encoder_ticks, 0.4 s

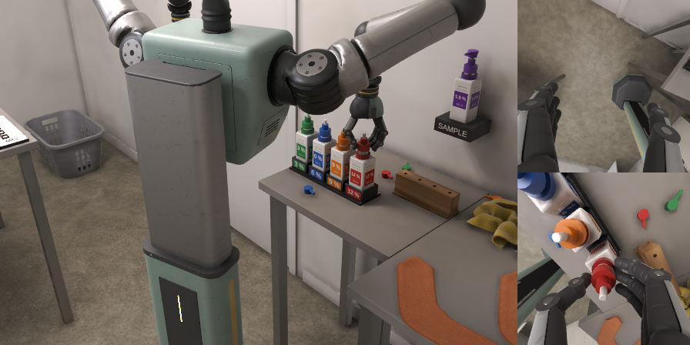R joints 121 42 -127 126 -64 9 -142, 431 -211 1026, 0 1 -100, 66 -75 0, 33, tips 0 -26 145, 23 24 147, 0 24 147, -23 24 147. L joints -16 128 14 113 -68 31 -140, 442 427 1157, 0 0 -100, 0 -100 0, 126, tips 0 76 145, 23 -74 147, 0 -74 147, -23 -74 147. Torso joints 811. Base. Camera -917 -717 1720, 74 47 -48, 53 -85 -3
3425,2525,598,3482,1319,2154,429,33,0,-26,145,23,24,147,0,24,147,-23,24,147,1863,3509,2213,3339,1269,2400,456,126,0,76,145,23,-74,147,0,-74,147,-23,-74,147,811,0,0,2048

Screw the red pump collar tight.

3413,2530,614,3481,1306,2152,589,15,0,-5,137,23,13,143,0,12,143,-23,13,143,1863,3509,2213,3339,1269,2400,456,126,0,76,145,23,-74,147,0,-74,147,-23,-74,147,811,0,0,2048
